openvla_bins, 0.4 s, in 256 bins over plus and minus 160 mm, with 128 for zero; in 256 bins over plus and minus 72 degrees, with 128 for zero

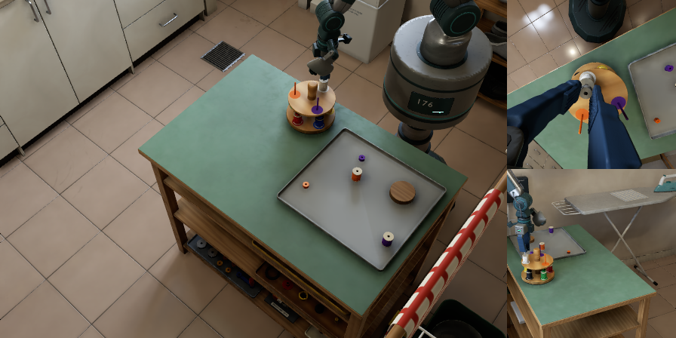R 243 -320 1855, 4 58 81, 12 81 -58, 18. Base. Camera 2331, -4 -58 -81

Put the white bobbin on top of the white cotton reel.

129 136 139 128 128 128 36 128 128 128
